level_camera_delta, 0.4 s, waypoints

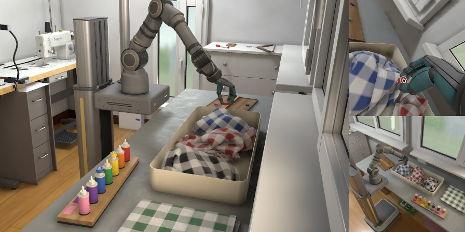R 222 419 1430, 5 100 1, 99 -6 15, 13, tips 13 24 105, 20 49 105, 6 51 105. Base. Camera 580, 1 32 95, 100 -2 0

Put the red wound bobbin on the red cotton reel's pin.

R384501369500541500487t501510498i499496499m500497499 B500500500
